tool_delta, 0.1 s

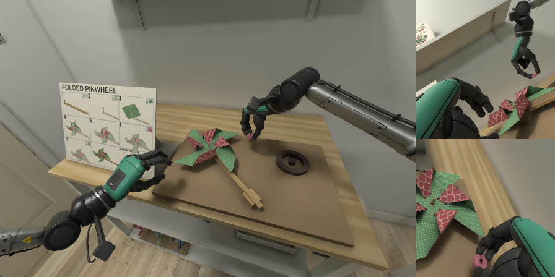R 119 332 413, -1 100 0, -45 -1 89, 15, tips 15 31 125, 24 61 126, 6 61 126, -9 40 59, -21 39 53. L -149 335 281, 49 61 62, -38 80 -47, 30, tips 15 -24 124, 24 -69 125, 6 -69 125, -10 -40 66, -21 -39 59. Base. Head 17 26. Camera 439, -5 64 77, 100 7 0

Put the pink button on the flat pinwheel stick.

R535522481500500489485t501513496i498492497m500494498r500501499l500501499 L500500500500500500499t500501500i500500500m500500500r500500500l500500500 B500500500
